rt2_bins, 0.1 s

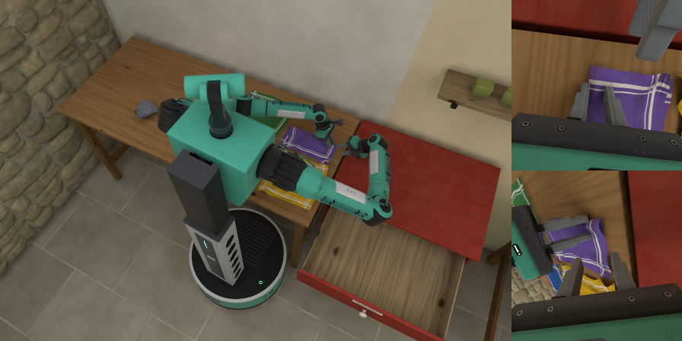R 548 -317 859, 0 71 -71, -2 -71 -71, 40. L 582 -246 817, -1 -43 -90, -100 2 0, 21. Base. Camera -536 -533 2385, 43 29 -85, 51 -86 -4

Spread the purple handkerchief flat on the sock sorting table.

0 128 128 128 128 128 128 162 128 128 128 128 128 128 222 128 128 128
